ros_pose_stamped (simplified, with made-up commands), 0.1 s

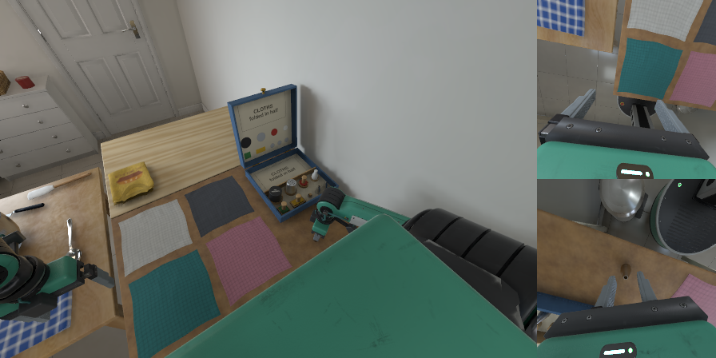R 335 -399 841, 0 0 -100, -50 87 0, 38. L 418 254 1076, 0 0 -100, 1 -100 0, 110. Base. Head -31 49. Camera 120 -41 1576, 56 -34 -75, -52 -85 0
right_pose: {position: {x: 0.3351, y: -0.3993, z: 0.8406}, orientation: {x: -0.258, y: 0.966, z: -0.001, w: 0.001}}
right_gripper: {position: 0.0380}
left_pose: {position: {x: 0.4183, y: 0.2539, z: 1.0755}, orientation: {x: 1.000, y: 0.003, z: 0.002, w: 0.001}}
left_gripper: {position: 0.1100}
base: {forward: 0.0000, left: 0.0000, turn_left: 0.000}
head: {pan: -0.548, tilt: 0.848}

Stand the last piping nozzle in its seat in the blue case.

right_pose: {position: {x: 0.3354, y: -0.4004, z: 0.8238}, orientation: {x: -0.259, y: 0.966, z: -0.001, w: 0.002}}
left_pose: {position: {x: 0.4184, y: 0.2539, z: 1.0755}, orientation: {x: 1.000, y: 0.003, z: 0.002, w: 0.002}}
